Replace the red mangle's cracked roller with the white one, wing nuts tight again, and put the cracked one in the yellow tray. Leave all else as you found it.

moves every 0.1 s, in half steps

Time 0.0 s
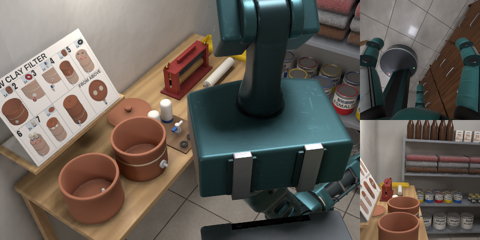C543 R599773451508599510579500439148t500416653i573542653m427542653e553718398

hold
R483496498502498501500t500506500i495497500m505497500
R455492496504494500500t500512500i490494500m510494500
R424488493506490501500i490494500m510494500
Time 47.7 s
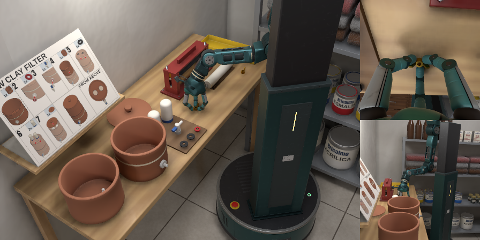C543 R502806602500600500588500547019t500481653i514508653m483510653e582736611

Rt500487500i515509500m486508500
Ri510505500m491505500
Rm497501500
Rt500499500
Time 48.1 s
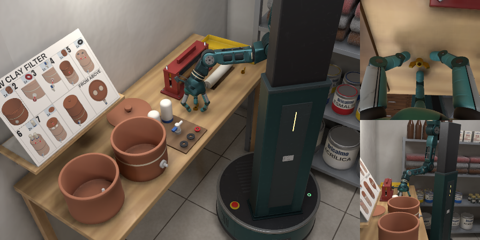C543 R502806602500600500588500547047t500469653i527516652m472516652e582736611

R500494500m501499500
R500470500
R501446503501500503500
R501432510505500516500
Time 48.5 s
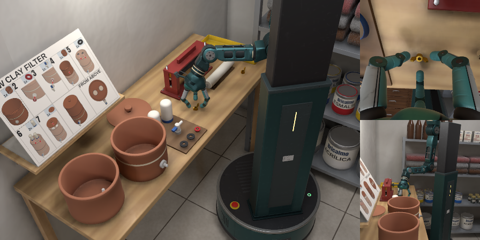C543 R502800602499600500588501547047t500469652i528516652m473516652e584736611

R503430520507500529500
R503428531509502537500
R502428547511502538500
R500428562512502536500
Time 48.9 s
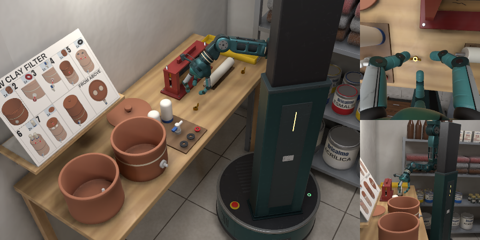C543 R501785608475597506587519546047t500469652i528516652m473516652e597736611

R495430575511504534500
R495432584511506526500
R494434590509506516500
R494438595507504504500
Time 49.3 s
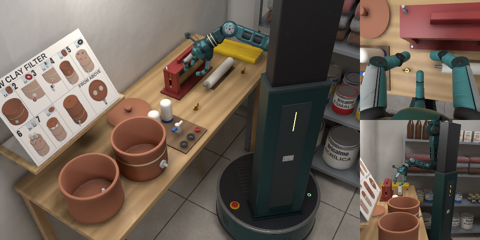C543 R500769627458589514583532545047t500469652i528516652m473516652e602735607

R492444598507504492500
R490450602503504481500
R488458596500504475500
R492474578498502474500
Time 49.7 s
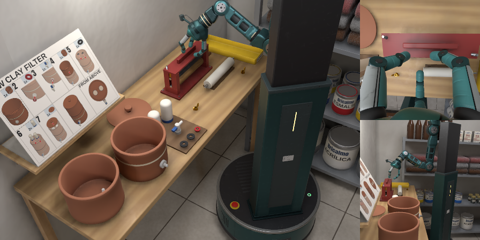C543 R499760645467593517587523544047t500469652i528516652m473516652e585736613

R495490554500502479500
R499498527
hold
hold
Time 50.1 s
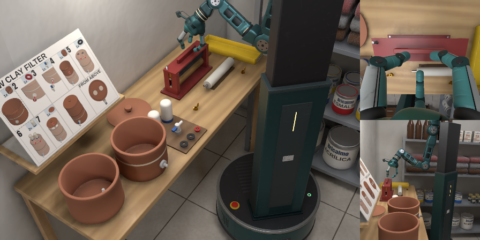C543 R498759653476596517589515544047t500469652i528516652m473516652e577735618

hold
R493506505495500493500t500504500i497498500m503498500
R485512510490500485500t500505500i496497500m504498500
R481520514485500478500
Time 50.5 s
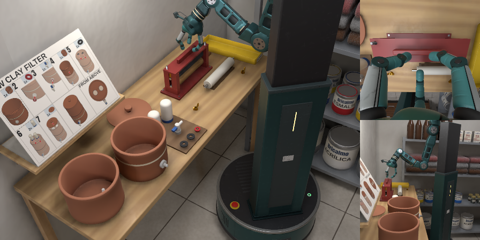C543 R497760653481597513589512543042t500471652i526515653m475515652e574735621

R478524515484500475500t500503499i496498499m503498499
R477528517483500477500t500506498i492496497m508496497
R480532516485500478500t500501500i499500500m501500500
R488536509490500485500t500499501
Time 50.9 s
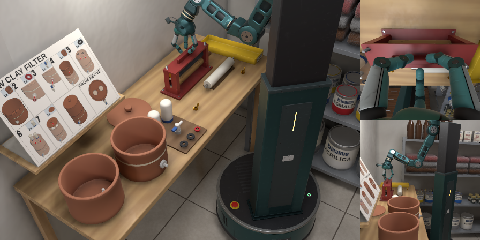C543 R493766656498600502591501542029t500477651i520511651m480511651e562730628

R496534503
R501522498
hold
hold
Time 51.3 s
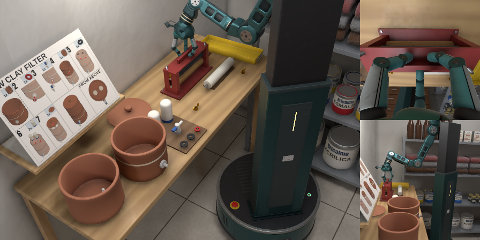C543 R493771656500600500591500542035t500474653i522513652m478513652e562730629

Rt500503500i498499500m501499500
Rt500509500i493496500m506496500
Rt500511500i490494500m509495500
Rt500504499i495497499m504498499
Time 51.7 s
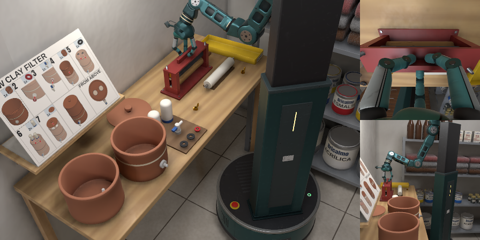C543 R493771656500600500591500542021t500483653i516509653m482510653e562730629

Rt500510495i486492493m514492493
Rt500513492i483490489m519489489
R499498502
R500488500t500511495i486492491m519489489
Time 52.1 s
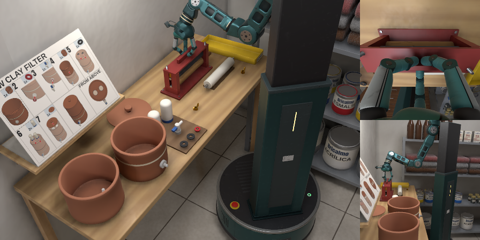C543 R493771657500600500591500543012t500488649i510506649m483510652e562730629

R500478500t500509495m520488488
R500470500t500509495i486492491m522487487
R500464500t500511494i484491489m525486484
R500452500t500512492i482490486m528484481
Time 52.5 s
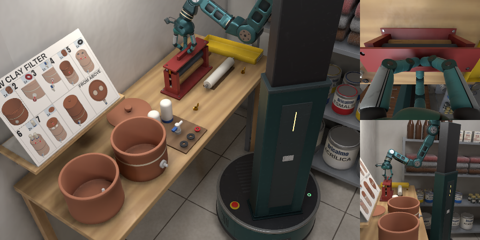C543 R493766656500600500591500543009t500491648i508505648m482510652e561730629

R500444500t500512492i482489485m529483480
R500446500t500511493i483490487m528484481
R500456500t500510494
R500472500i483490487
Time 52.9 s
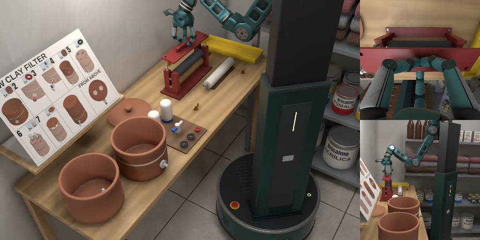C543 R492755657500600500591500542008t500492647i507504648m482510652e558728631

Rt500511493m529483480
hold
hold
R482500513
R461508529499500497500
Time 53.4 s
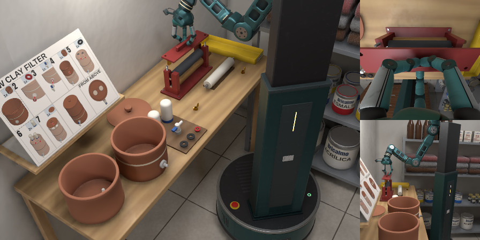C543 R491755657500600500591500543008t500493647i507504648m482510652e557727632

R440522542500500496500
R432542549500498496500
R434558546502498496500
R447568539504498497500
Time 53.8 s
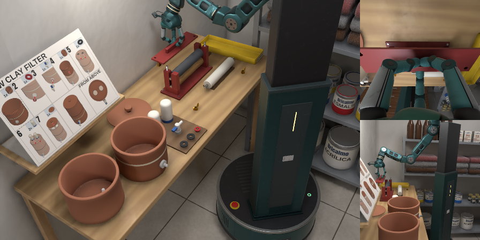C543 R478764667504600500590497543008t500493647i507504648m482510652e546720639

R470570522503498499500
R488566509
R500564500
R501562498
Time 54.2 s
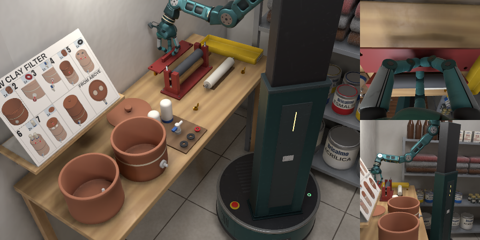C543 R474779670505600501590495544008t500493647i507504648m482510652e543717641

R501562498
R500560500
R500554500
R500542500
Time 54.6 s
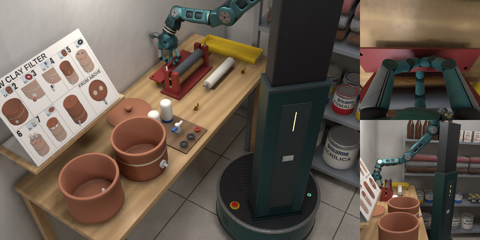C543 R474792670504600501590495544008t500493647i507504648m482510652e541714642

R500522500
hold
hold
hold
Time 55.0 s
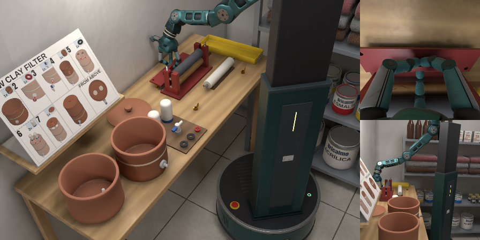C543 R474796670504600501590496544008t500493647i507504648m482510652e539713643

R501500498t500510494i484491487m528484481
Rt500498499i495497495m516490489
Rt500480505i519511504m492504499
Rt500458505i532518505m475514500
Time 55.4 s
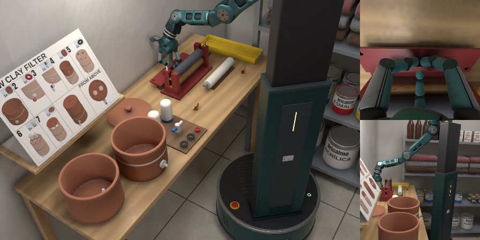C543 R474796670504600501590496544012t500489648i509505647m482511651e539713643

R500498500t500459505i539523505m471517501
Rt500471501m476514501
Rt500489500i514508500m489506500
Rt500497500i504502500
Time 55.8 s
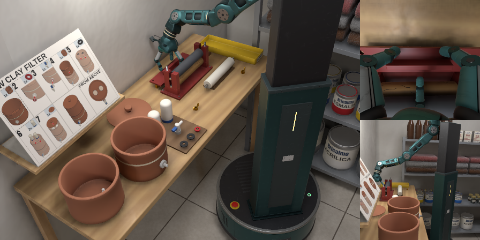C543 R474796670504600501590496544089t500447653i546526652m454526653e539713643

R502496501
R500476500m501500500
R500452500
R501432498
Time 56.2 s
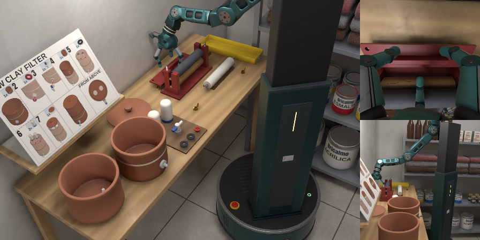C543 R474789670504600501590496544089t500447653i546526653m454526653e541715642

R503422499
R505426498503500506500
R512440495507500513500
R522460489512500520500
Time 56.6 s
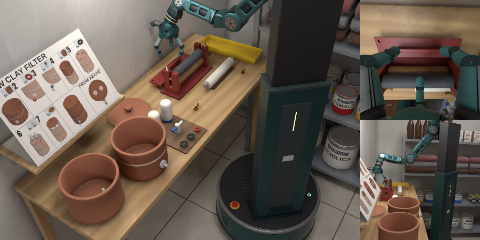C543 R475776669499600504590499544089t500447653i546526653m455526653e547720638

R529472484515500527500
R536482481518500530500
R537486482518502533500
R538490480519502531500
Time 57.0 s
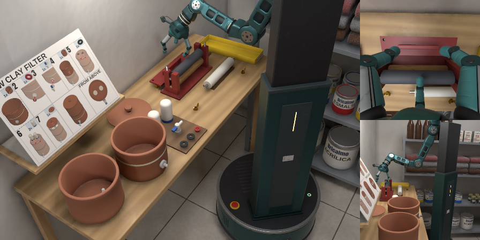C543 R482771666476595517589515544089t500447653i546526653m455526653e563731628

R542492477519502531500
R552492472519500528500
R560492469518500526500
R557496472511500517500
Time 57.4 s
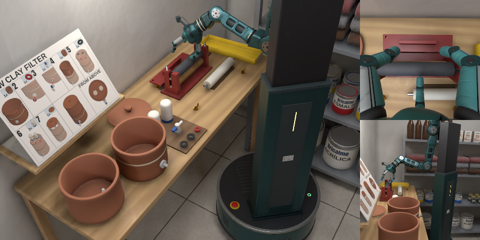C543 R491769661460587528585525546089t500447653i546526653m455526653e582736615

R544502478505502507500
R522504489
R506504497
hold
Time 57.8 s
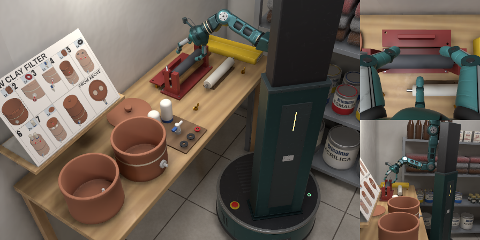C543 R497769658457585530585526546089t500447653i546526653m455526653e589736610

hold
R496520503
R490542506
R486556508
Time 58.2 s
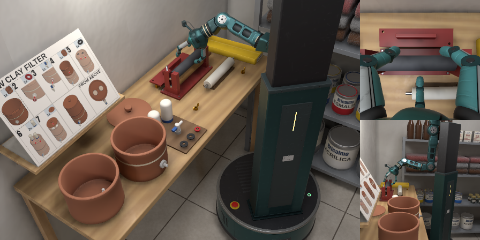C543 R496773659457585530585526546089t500447653i546526653m455526653e589736611

R485556510
R488548509
R492536507
R496520503
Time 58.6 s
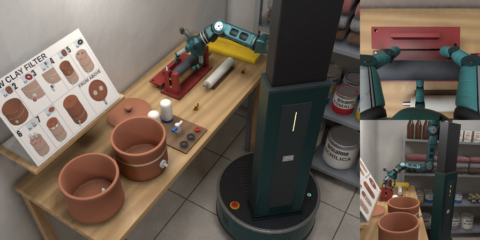C543 R493784661457585530585526546089t500447653i546526653m455526653e587736612

hold
hold
hold
Rt500506500i495497500m505497500
Rt500511500i490494500m510494500
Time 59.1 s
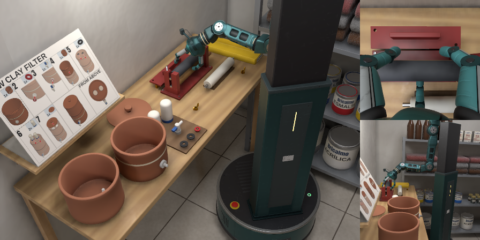C543 R493784660457585530585526546084t500450653i544525653m457525653e586736612

Rt500512500i490494500m510494500
Rt500512500i490494500m510494500
Rt500512500i489494500m511494500
Rt500511500i489494500m499500500
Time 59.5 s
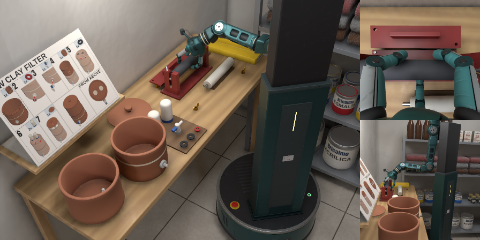C543 R493784660457585530585526546061t500463653i533519653m464521653e586736612

Rt500504499i494497498m508495498
Rt500509496i487492494m519489493
Rt500516492i478488488m531482487
Rt500518491i477487487m532481485
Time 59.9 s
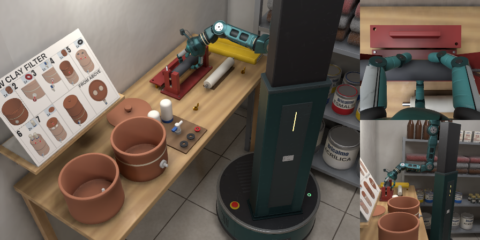C543 R494784660457585530585526546046t500473650i523513650m465520652e586736612

R496490503t500520492i475486487m536479484
R499480502
R499466502t500516494
R502452501i481489489
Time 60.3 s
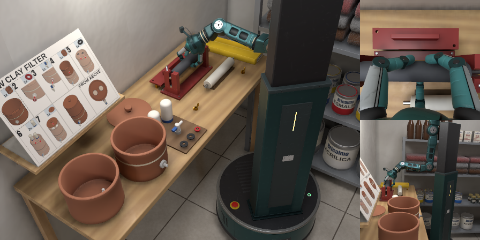C543 R493781661457585530585526546039t500479648i518511648m464521653e586736612

R501442498t500511495i483490490m536479483
R504436497t500509496i484491492m535480485
R501440498i486492493m534481486
R500448500t500508496m533481486
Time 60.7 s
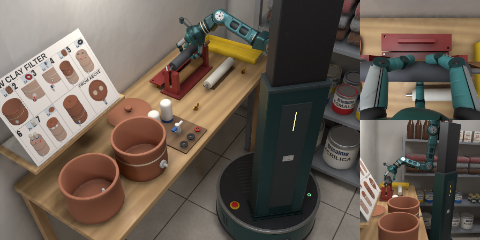C543 R493769661457585531585526546039t500479648i518511648m464521653e586736613

R500466500t500507497i487492494m532481487
R501482498i487493494m531482487
Rt500506497i488493494m531482488
hold
Rt500506497i488493494m530483488
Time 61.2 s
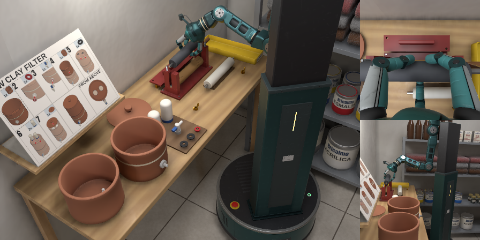C543 R493766660457585531585526546040t500479648i519511649m464521653e585736613

R514496492499500497500t500506498i489493495
R534496475497498494500
R559498455493498487500
R578500438491498479500
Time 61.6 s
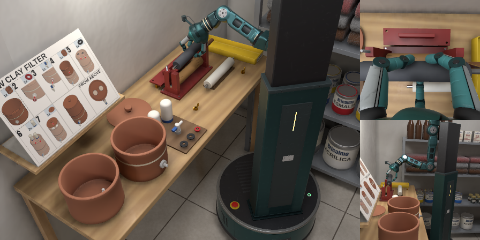C543 R499766656461587528585523546040t500479649i519511649m464521653e589736610

R584504425488496473500t500505497i489494495m529483489
R581508419483496468500t500505498i490494495m528484490
R573516417483496465500t500504498i491495496m527484490
R564522412482496463500
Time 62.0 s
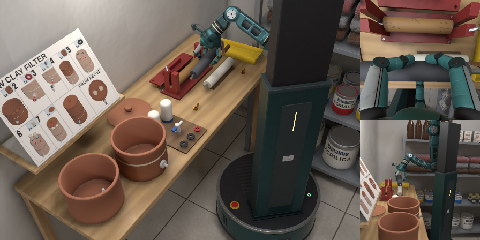C543 R516768640479596519588510547040t500478649i519511649m464521653e598736605

R555534409482496463500
R544544408482498463500
R530560412484496464500t500505498
R517574420484496466500
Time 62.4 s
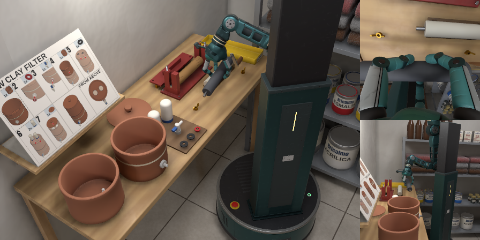C543 R526778621504600507587493549041t500478649i519511649m464521653e600736607

R504586438485498473500
R497590460487498479500
R495580479492498486500
R496560491
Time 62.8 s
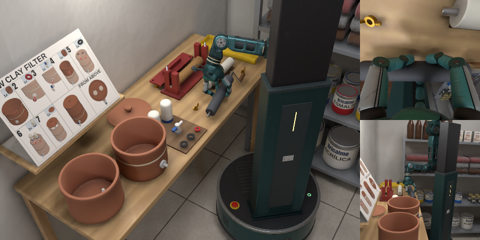C543 R527797611521598500584482551041t500478649i519511649m464521653e595736610

R499536497498500499500
R500514500
hold
hold
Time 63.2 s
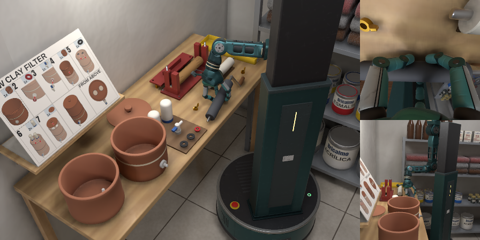C543 R527801611521598499584482552040t500478649i519511649m464521653e594736610

R502510501t500504498m526485491
R502514501t500499500i497498499m521488494
R503514499t500490502i507504502m510494498
R505516498t500484503i514508503m502499500
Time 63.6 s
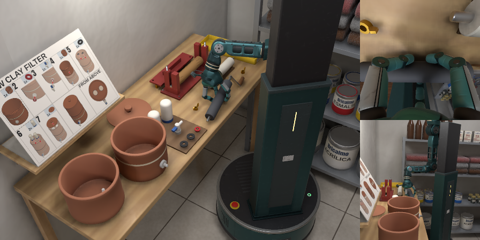C543 R526802611521598499584482552042t500476649i520512649m465520653e593736610

Rt500483503i515509503
Ri513508502
Rt500496501i509505501
Ri506503500
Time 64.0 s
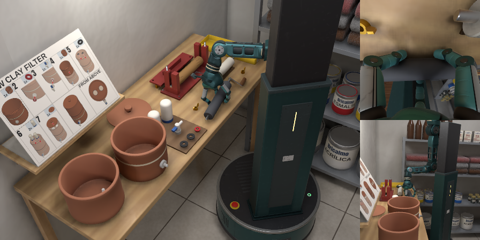C543 R527804611521598499584483552062t500461652i535520653m467519652e594736610

hold
Rt500496500i505503500m496502500
Rt500490500i509505500m492505500
Rt500483499i513508499m488507500
